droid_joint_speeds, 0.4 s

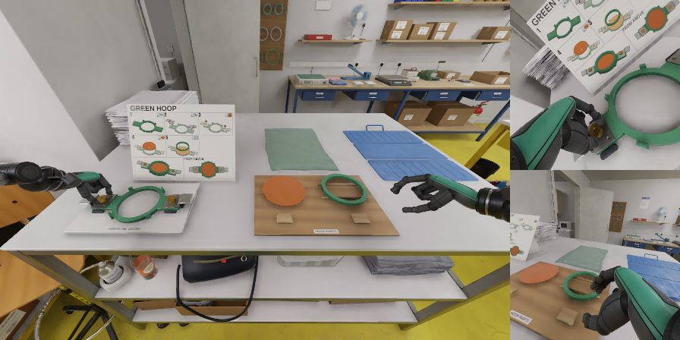R joints 81 101 -100 102 154 -29 -40, 432 -413 121, 21 58 -79, 97 0 26, 44, tips 15 17 124, 24 76 125, 6 76 125, -10 41 66, -21 39 60. L joints 68 80 -83 79 94 -38 -9, 506 515 46, 1 0 -100, -100 9 -1, 3, tips 2 -34 124, 27 -59 125, 7 -44 70, -10 -42 62, -21 -41 56. Torso joints 425. Base. Head 0 38. Camera 87 -1 497, 79 0 -62, 0 -100 0

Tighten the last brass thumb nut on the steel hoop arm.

[0.00, 0.01, 0.00, 0.00, 0.01, 0.00, -0.01, 0.54, 0.000, 0.000, 0.000, 0.000, 0.000, 0.000, 0.000, 0.000, 0.000, 0.000, 0.000, 0.000, 0.000, 0.000, 0.000, 0.00, 0.01, 0.00, 0.02, -0.01, 0.01, 0.01, 0.89, -0.009, 0.040, 0.006, 0.006, -0.039, 0.008, 0.000, 0.000, 0.000, 0.000, 0.000, 0.000, 0.000, 0.000, 0.000, 0.000, 0.000, 0.000, 0.000, 0.00, 0.00]
